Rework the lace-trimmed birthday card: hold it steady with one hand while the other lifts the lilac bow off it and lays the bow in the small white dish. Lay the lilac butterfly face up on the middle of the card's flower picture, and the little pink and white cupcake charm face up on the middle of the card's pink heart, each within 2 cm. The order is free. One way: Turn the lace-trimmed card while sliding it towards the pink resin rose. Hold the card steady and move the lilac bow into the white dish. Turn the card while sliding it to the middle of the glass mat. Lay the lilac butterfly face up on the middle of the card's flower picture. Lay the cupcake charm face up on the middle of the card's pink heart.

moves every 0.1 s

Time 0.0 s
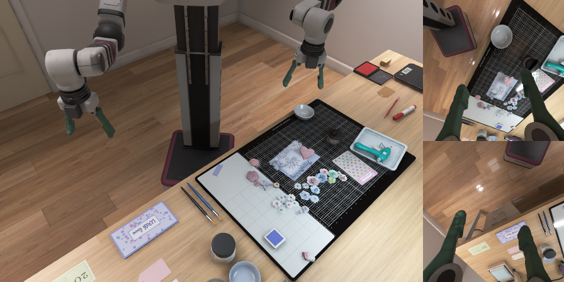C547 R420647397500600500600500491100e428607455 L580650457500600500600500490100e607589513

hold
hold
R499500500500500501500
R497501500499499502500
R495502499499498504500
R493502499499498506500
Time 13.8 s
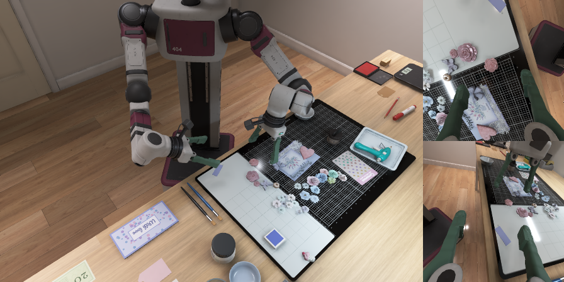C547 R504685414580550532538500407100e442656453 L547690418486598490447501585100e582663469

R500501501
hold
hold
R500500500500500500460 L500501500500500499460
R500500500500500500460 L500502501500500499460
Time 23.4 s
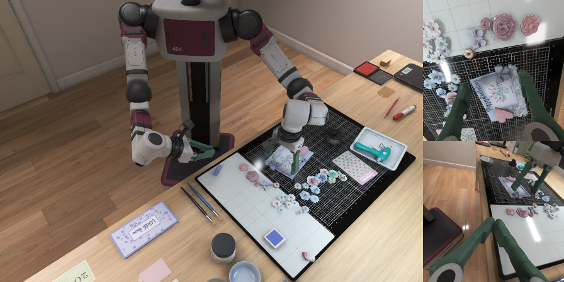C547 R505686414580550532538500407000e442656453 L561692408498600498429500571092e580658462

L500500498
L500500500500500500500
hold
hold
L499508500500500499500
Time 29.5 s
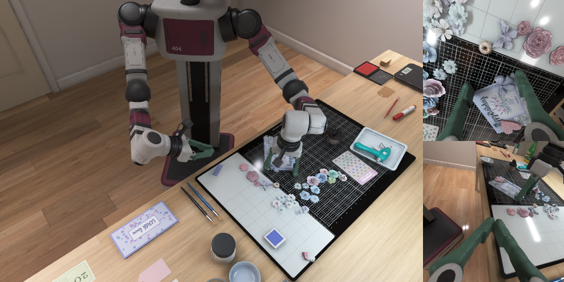C547 R504685415580550532538499407000e442656453 L562699406498600501403498526080e577660461

L505509499501496500500
L507509499501493499500
L508510499501491499500
L509509499501489499500
L509509499501488499500
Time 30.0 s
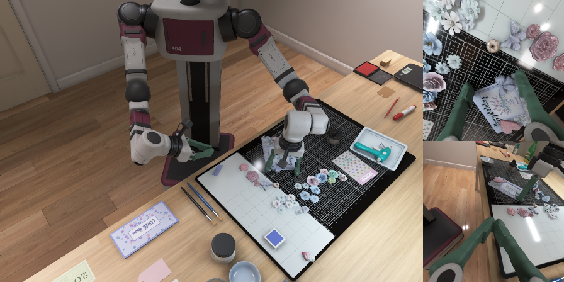C547 R504685415580550532538499407000e442656453 L563699406498600501401498514080e578660461

L508509499501488499500
L507509500501489499500
L506509501501489499500
L506509502501488499500
L505509502501488499500
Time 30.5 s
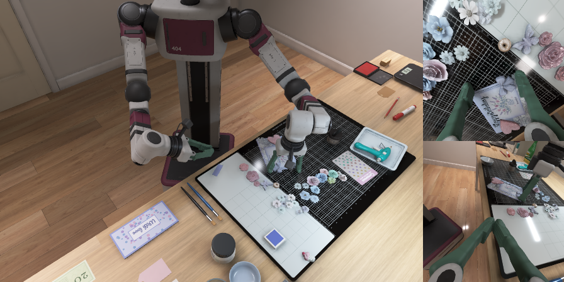C547 R504685415580550532538499407000e442656453 L565699406498600501400498497080e579659461

L505509502501488499500
L504509502501488499500
L504509503501488499500
L503509503501488499500
L502509503501488499500
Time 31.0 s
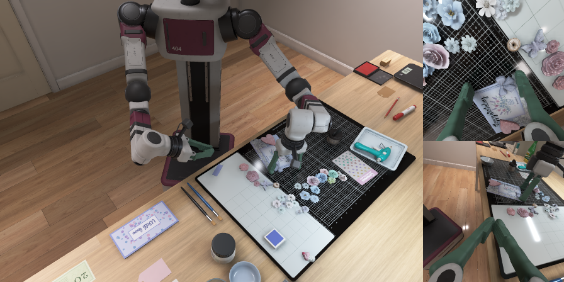C547 R504685415580550532538499407000e442656453 L565699407498600500403498476080e580660463

L502509503501488499500
L502509504502488499500
L501509504502488499500
R502501498 L501509504501488499500
L501509503501488499500
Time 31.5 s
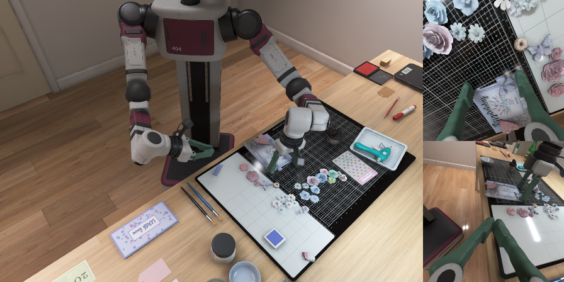C547 R504685415580550532538499407000e442656453 L564699409498600500409498458080e581660464

L500509504502489499500
R502502499 L499509504501489499500
R509504502 L499509504501488499500
R517506505 L499509504502488499500
R522507507 L498509504502489499500
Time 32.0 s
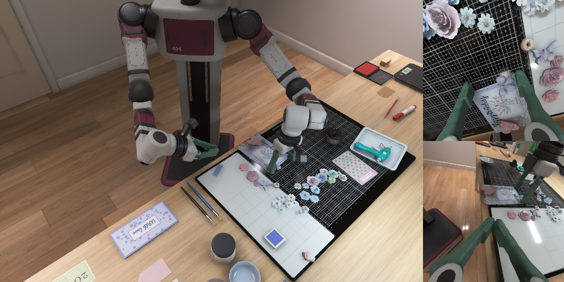C547 R509687417580550532538500407000e444657454 L563699411498600500419498442080e581661465

R523507507 L498509504502489499500
R523508507 L498509504502489500500
R523508507500501501500 L498509504502489500500
R522507507 L498509503502490499500
R519506506 L499509503502493499500
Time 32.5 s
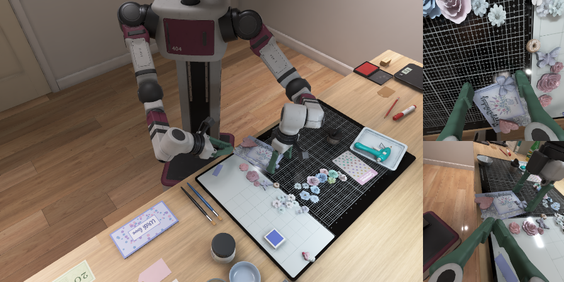C547 R520690421580551532537500407000e451659457 L561699413498600500429498429080e581662466

R511504502 L500509502502496499500
R504503499 L500509501
hold
hold
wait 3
R500502496
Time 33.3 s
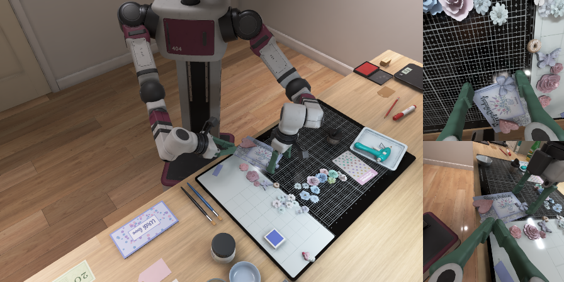C547 R523691422580551531537499407000e452659458 L561699413498600500432498427080e581662466

hold
hold
hold
L501509501502498499500
L500509501502497499500
L500509501502495499500
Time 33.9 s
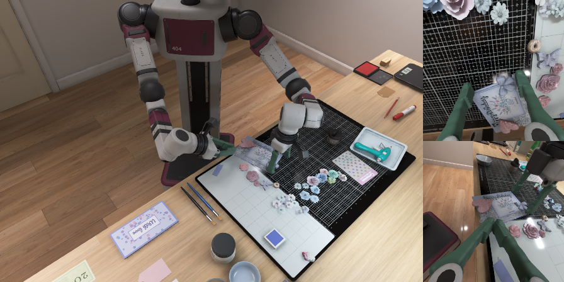C547 R523691422580551531537499407000e452659457 L561699413498600500433498426080e581663466

L500509501502494499500
L500509501502495499500
L500509500502496499500
hold
L501508500
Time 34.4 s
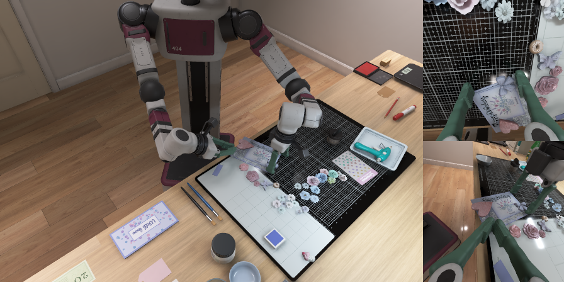C547 R523691422580551531537499407000e452659457 L560699413498600499438498422080e581663466

L501500500501498500500
L501491500
L500486500500494501500
L499486500499488502469
L498491500499485501500
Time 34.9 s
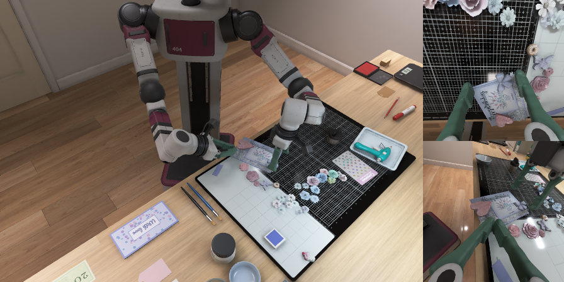C547 R523691421580551532537500407000e452659457 L560695413496600499444497417080e583660466

L498496500500483501500
L498498500501483501500
L498498499501483501500
L497498499500483501500
L498499500500483501500
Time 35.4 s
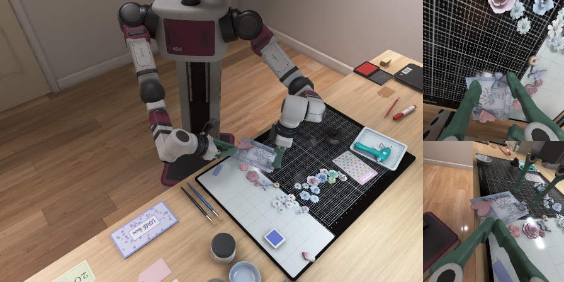C547 R523691421580551532537500407000e452659457 L559693413495600498476496403049e583660466

L498499500501483501500
L498499500501483501500
L498499500501483501500
L498499500501483501500
L498499499501483502500
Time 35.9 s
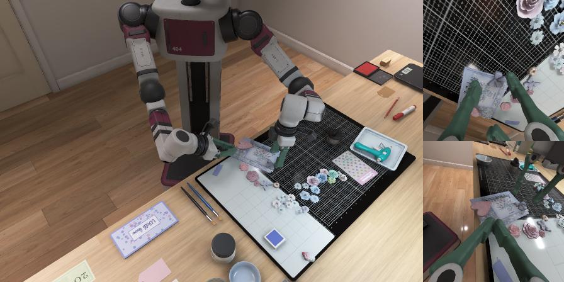C547 R523691421580551532537500407000e452659457 L558692413494600497510498400049e582660465

L498499499501483502500
L498498500501483501500
L498498500501483501500
L497499500501483501500
L498499499501483501500
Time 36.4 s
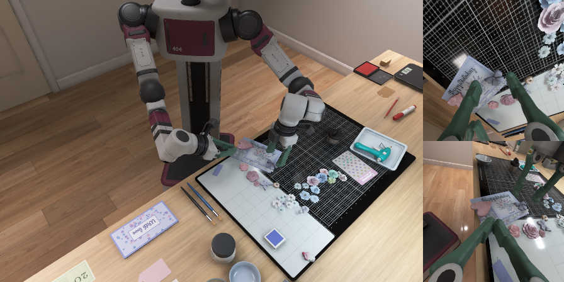C547 R523691421580551532537500407000e452659457 L557691413492600497542501409049e582660465

L498499499501484501500
L498499500501485501500
L499499500501491501500
hold
hold
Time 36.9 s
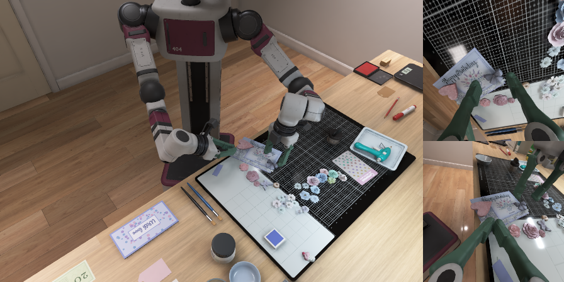C547 R523691421580551532537500407000e452659457 L556691412491600497560503420049e582659465

hold
R507508502500499501500 L500510500501504498500
R512516504499499503500 L500520500502507497500
R509516504499499503500 L500520500503505497500
R503514501 L500515500502503497500
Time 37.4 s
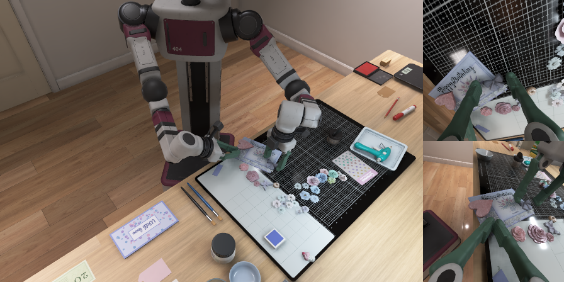C547 R527696423578554532538500408000e455655456 L557697412494600500555503416049e579663465

R500508500 L500507501
L500503500
L501504499501500500500
L501503499501500500487
hold
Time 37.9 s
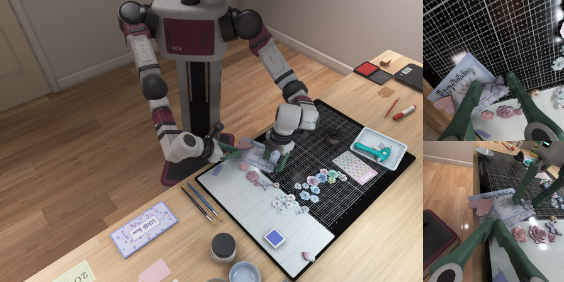C547 R527697423578553532538499408000e456653455 L556699413496600501553504415049e578663464

hold
hold
hold
hold
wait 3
L501503497499500500496
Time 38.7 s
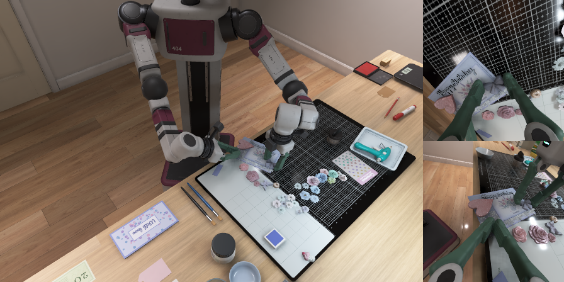C547 R527697423578553532538499408000e456653455 L556699413495600502553504415038e578664464

hold
hold
L501497498499499501500
L502491498498499502500
L502487499498500502500
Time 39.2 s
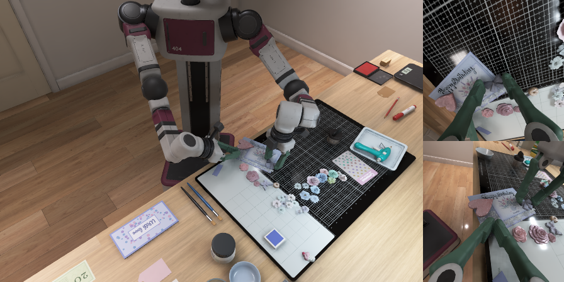C547 R527697423578553532538500408000e456653455 L556697413495600500554503416035e580663465

L500487499498500502500
L500492498
hold
hold
hold
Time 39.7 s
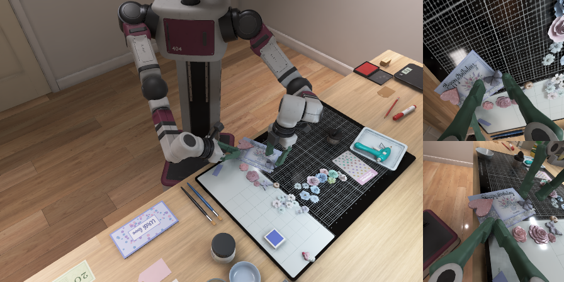C547 R527697423578553532538500408000e456653455 L556692413492600497554502416035e581661465

R500501499500500500500
hold
hold
hold
hold
R500503500 L500500500500500500512
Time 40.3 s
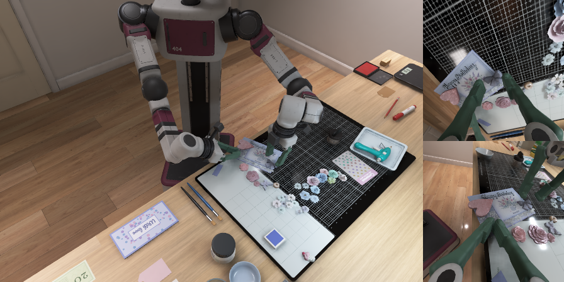C547 R527697422578553532538499408000e456654455 L556693412492600498554502416035e581661465

R500504500 L500502500
R500506500 L500509500501498499500
L500515500503496499500
R500507500 L500515500503496499500
L500512499502498498500
